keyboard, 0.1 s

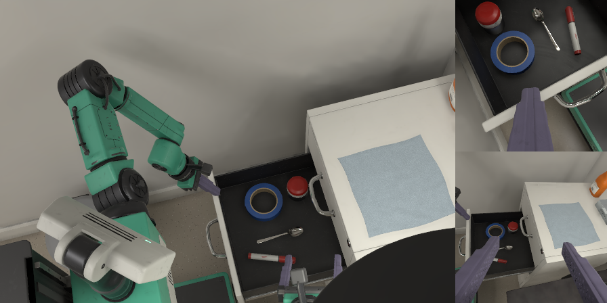R 54 1136 288, 12 64 76, 99 -13 -5, 80. L -180 1545 596, 46 89 -8, -18 0 -98, 0. Camera 2185, -9 90 42, 100 9 0

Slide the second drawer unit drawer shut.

L> a15 f6 s4 e2
